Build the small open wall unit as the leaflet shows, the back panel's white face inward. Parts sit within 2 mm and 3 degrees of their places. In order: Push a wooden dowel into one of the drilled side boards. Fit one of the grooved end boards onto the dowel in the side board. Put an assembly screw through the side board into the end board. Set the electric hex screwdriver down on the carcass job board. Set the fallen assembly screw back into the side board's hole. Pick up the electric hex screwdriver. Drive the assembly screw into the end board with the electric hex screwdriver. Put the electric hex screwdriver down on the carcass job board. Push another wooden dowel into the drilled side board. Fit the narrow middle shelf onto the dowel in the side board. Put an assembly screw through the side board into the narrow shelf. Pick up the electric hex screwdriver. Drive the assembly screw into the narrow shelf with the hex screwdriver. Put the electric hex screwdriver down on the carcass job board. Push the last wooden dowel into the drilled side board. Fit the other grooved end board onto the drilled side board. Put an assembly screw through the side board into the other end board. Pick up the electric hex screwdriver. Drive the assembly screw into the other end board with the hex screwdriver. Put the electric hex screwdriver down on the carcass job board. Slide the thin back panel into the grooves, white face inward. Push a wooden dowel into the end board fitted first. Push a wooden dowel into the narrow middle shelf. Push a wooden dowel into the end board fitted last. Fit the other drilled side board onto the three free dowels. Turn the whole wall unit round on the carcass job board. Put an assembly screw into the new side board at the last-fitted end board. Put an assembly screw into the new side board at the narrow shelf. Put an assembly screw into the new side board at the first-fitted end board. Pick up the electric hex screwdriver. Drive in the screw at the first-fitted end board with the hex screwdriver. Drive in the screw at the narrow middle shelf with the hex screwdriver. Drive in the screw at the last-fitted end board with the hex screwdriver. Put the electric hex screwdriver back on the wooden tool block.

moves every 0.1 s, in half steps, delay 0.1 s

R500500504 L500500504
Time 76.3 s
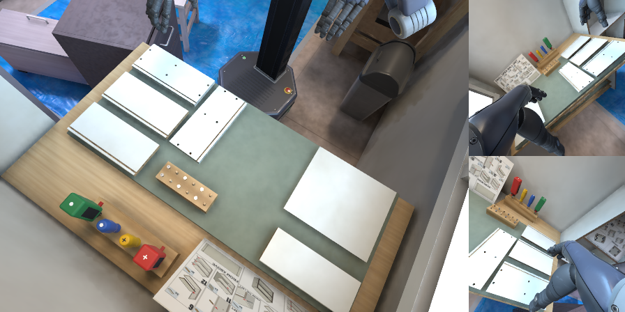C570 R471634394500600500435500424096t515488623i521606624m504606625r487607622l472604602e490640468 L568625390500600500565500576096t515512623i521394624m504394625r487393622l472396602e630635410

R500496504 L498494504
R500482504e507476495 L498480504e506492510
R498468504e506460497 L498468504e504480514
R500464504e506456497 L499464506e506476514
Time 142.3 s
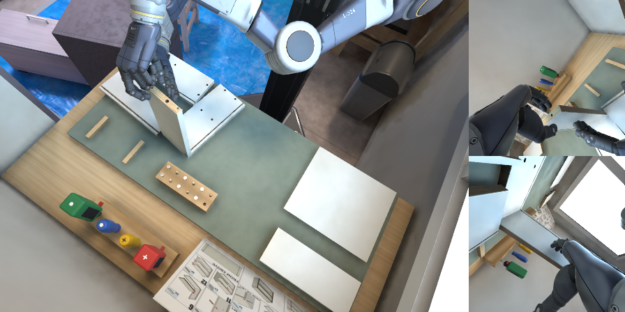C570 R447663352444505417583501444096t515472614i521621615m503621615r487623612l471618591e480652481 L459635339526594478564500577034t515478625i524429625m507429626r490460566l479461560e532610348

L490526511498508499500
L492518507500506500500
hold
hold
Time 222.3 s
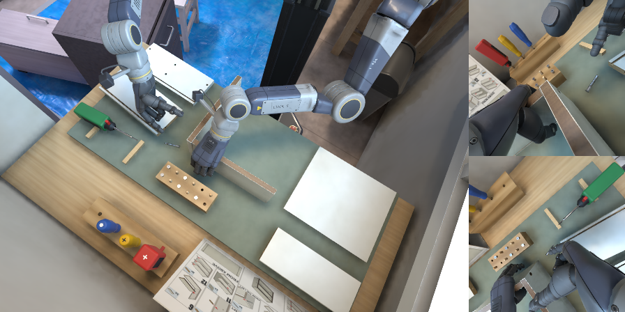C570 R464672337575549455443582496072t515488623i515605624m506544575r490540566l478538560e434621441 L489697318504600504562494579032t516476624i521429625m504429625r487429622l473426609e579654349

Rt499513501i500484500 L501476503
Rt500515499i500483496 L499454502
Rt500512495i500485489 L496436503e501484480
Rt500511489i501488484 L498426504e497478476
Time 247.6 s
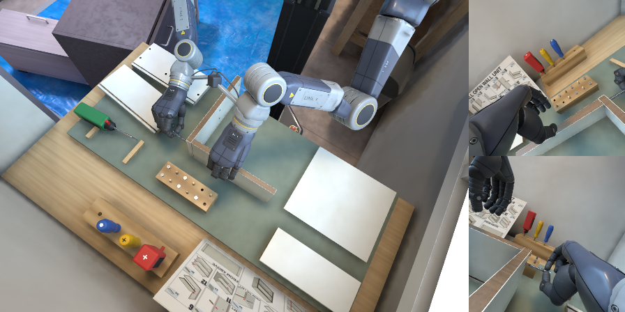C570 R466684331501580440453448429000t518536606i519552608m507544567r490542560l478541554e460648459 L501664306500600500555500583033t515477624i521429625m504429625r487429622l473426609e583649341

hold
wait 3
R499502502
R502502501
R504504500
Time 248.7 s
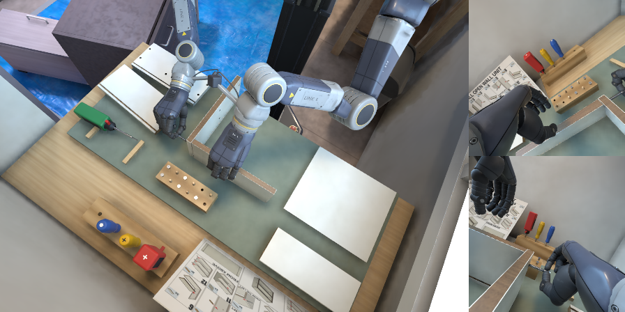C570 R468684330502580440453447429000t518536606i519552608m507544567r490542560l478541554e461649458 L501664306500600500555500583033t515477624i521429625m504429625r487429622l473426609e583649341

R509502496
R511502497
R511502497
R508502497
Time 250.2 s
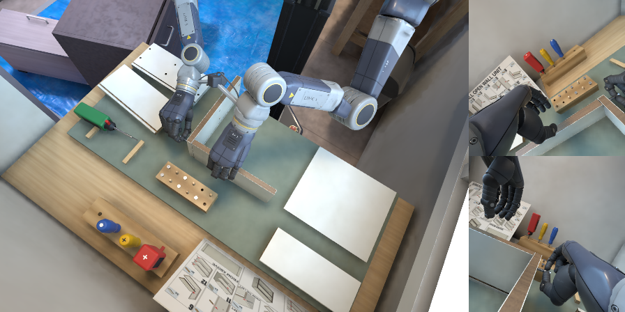C570 R472684328502580440453447429000t517536606i519553608m507544567r490542560l478541554e462651455 L501664306500600500555500583033t515477624i521429625m504429625r487429622l473426609e583649341

Rt500493500i499509500m500500501r500500501l500500501
R498502504t500494500i499510500m500499503r500500502l500500502
Rt500497500m500499505r500500503
Rm500500505l500500502
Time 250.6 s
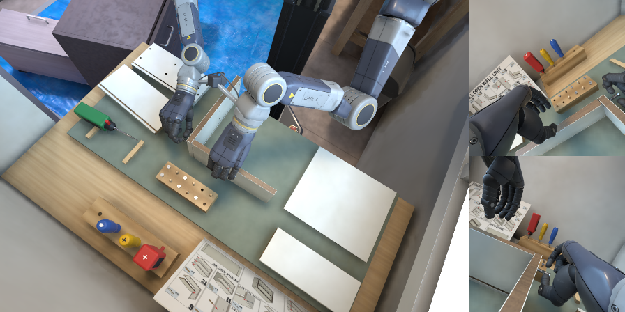C570 R472684328502580440453447429009t517529606i518563608m507543570r490541562l478541556e462651455 L501664306500600500555500583033t515477624i521429625m504429625r487429622l473426609e583649341

Rr500500502
Rr500500502l500500501
Rl500500501
Rr500499501
Rr500499501
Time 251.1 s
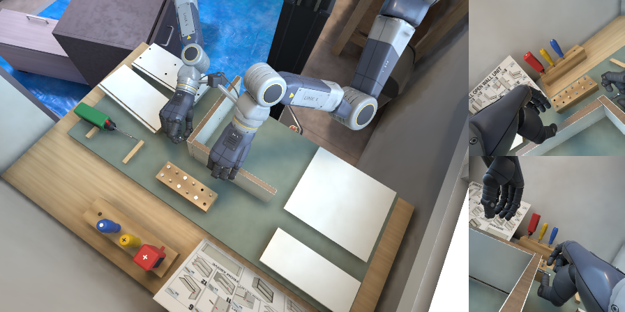C570 R472684328502580440453447429010t517529606i518565608m506544574r490540566l478539559e462651455 L501664306500600500555500583033t515477624i521429625m504429625r487429622l473426609e583649341

Rm499500501r500499501l501498502
hold
Rl501499501
R500500504
R498496508
R498490512
R498484517
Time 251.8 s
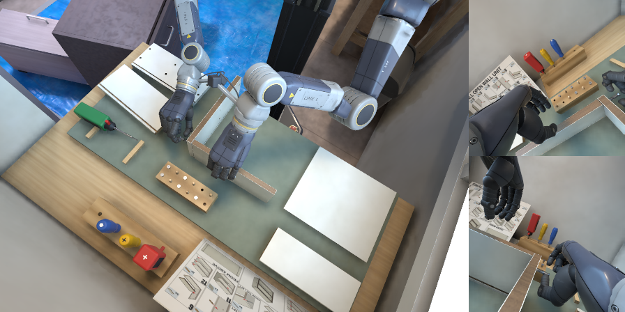C570 R472683329502580440453447429010t517529606i518565608m506544574r490540566l479539560e461650456 L501664306500600500555500583033t515477624i521429625m504429625r487429622l473426609e582649341

R491480522
R481476528
R465474536
R445472544e469452529
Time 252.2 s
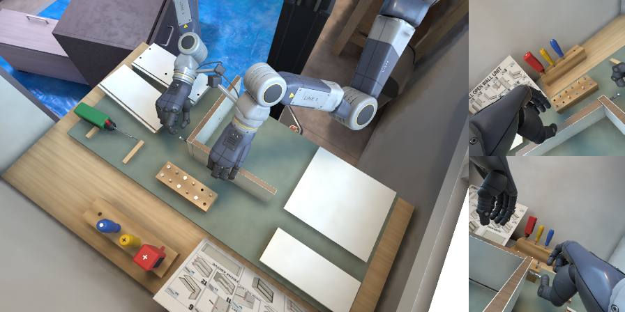C570 R468677335502580440453447429010t517529606i518565608m506544574r490540566l479539560e458644462 L501664306500600500555500583033t515477624i521429625m504429625r487429622l473426609e582649341

R428474546e469444533
R419478543e476444533
R416486539e482452525
R417494533e487464516
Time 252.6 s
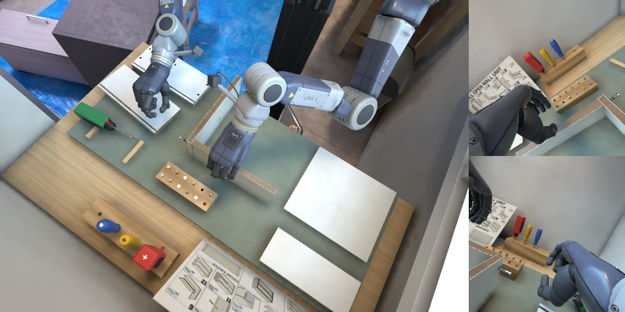C570 R451672343502580440453447429010t517529606i518565608m506544574r490540566l479539560e454632471 L501664306500600500555500583033t515477624i521429625m504429625r487429622l473426609e583649341

R431500524e488478505
R451504515e489488499
R470504509e490494493
Re490496493
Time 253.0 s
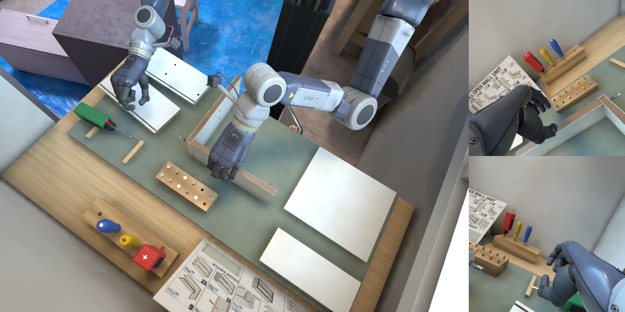C570 R440672346502580440453447429010t517529606i518565608m506544574r490540566l479539560e453629473 L501664306500600500555500583033t515477624i521429625m504429625r487429622l473426609e583649341

hold
hold
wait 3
Rt501497504i499504506m500500504r500500501
Rt501487514i498517515m499505522r500498512l500499504
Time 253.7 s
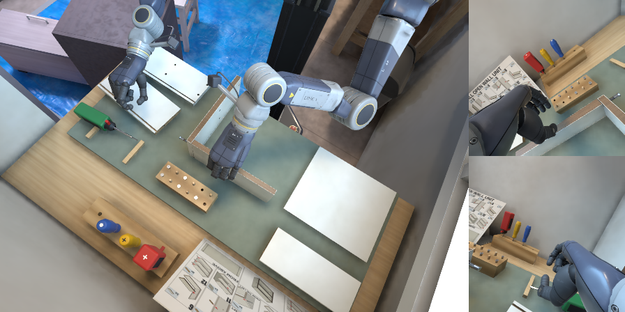C570 R439672347502580440453447429012t517528607i518566610m506544575r490540566l479539560e453628474 L501664306500600500555500583033t515477624i521429625m504429625r487429622l473426609e583649341

Rt499472517i500531516m498528543r498508537l501500525
Rt500466511i503533508m499551543r497539553l497524545
Rt498473503i503520501m500551526r495564540l492558538
Rt498486499i503508499m499534507r498549517l492561515
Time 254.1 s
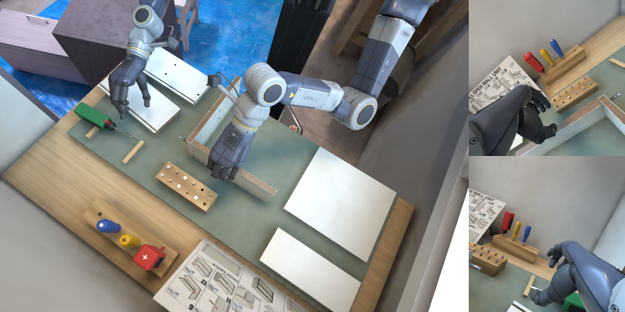C570 R439672347502580440453447429089t517493624i519604625m504589625r487576622l475564607e453628473 L501664306500600500555500583033t515477624i521429625m504429625r487429622l473426609e583649341

Rm500517500r501525500l496536498
Rr502512498l500513495
R495502504498498499500t500504501i500494501m500496499r501501498l501488504
R488502505501494498500t500511501i500485501m500489500r500491499l501494503
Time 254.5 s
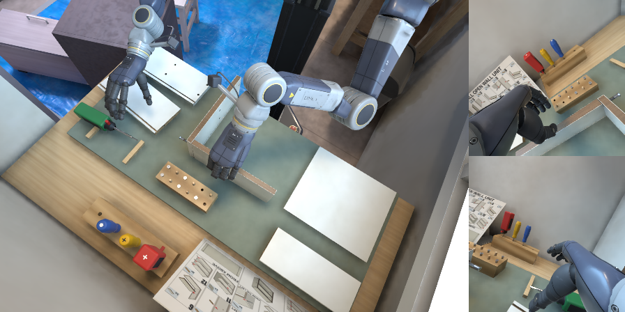C570 R439672347502580439454447429096t515489623i521603625m504604625r488603622l472597606e453628474 L501664306500600500555500583033t515477624i521429625m504429625r487429622l473426609e583649341

R479502505503490495500t500514501i500486501m500488500l500496502
R463500505505480491500t499512500i500489500m500488500r500489500l500495501 L498502504
R448498509507472490500t499510500i500496500m500489500r500495500
R441498509508468489500t500505500i500497500m500495500r500495500
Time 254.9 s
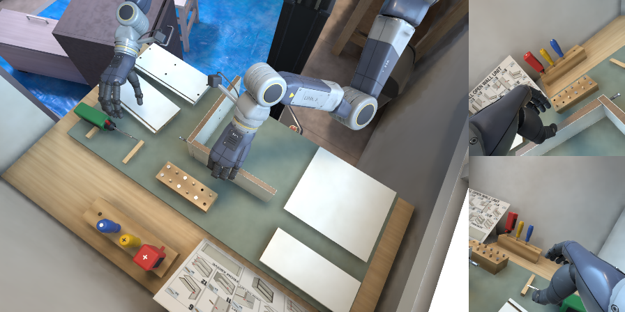C570 R433672347513581443460452422070t515504624i521588626m504590625r487590622l472589609e448622472 L501664306500600500555500583033t515477624i521429625m504429625r487429622l473426609e583649341

R439496509509468487500t500501500i500501500m499500500r500496500
R441500509511476488500t500505500i500497500m500499500
R443508509515486490500t500502500i500498500m500498500e464462447
R448518509522498493500t500502500i500499500m500499500e467458447
